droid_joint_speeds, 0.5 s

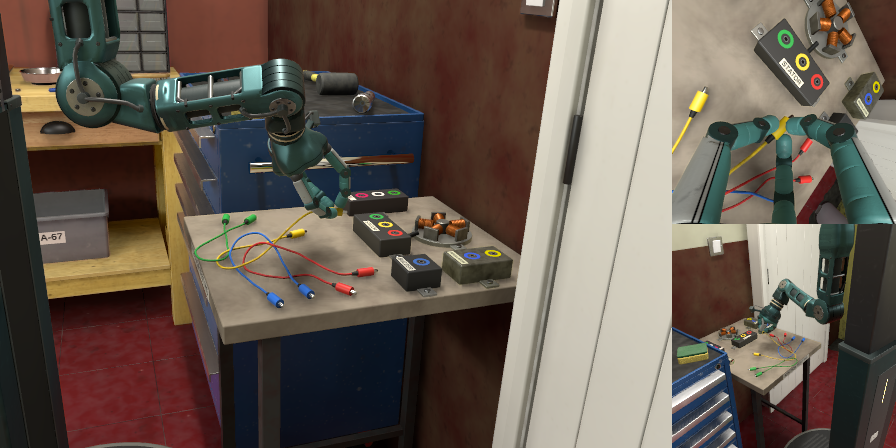R joints 6 -5 106 41 -97 46, 434 63 890, 53 13 -84, 50 -85 19, 11, tips 0 -15 152, 10 6 150, -13 7 152. Torso joints 791. Base. Camera 338 -949 1246, 9 93 -36, 100 -9 3

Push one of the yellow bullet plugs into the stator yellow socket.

[0.01, 0.07, 0.05, 0.01, 0.17, 0.75, 1.00, 0.000, 0.000, 0.000, 0.000, 0.000, 0.000, 0.000, 0.000, 0.000, 0.000, 0.000, 0.000, 0.000]
